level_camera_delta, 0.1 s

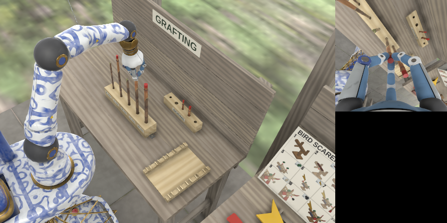R -92 974 980, 10 99 10, 89 -4 -46, 8, tips 0 -13 146, 9 5 146, -11 6 146. Base. Camera 2067, 3 78 63, 100 -4 0

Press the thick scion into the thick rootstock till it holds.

R500508499500500500497t500517491i479488485m521486484 B500500500
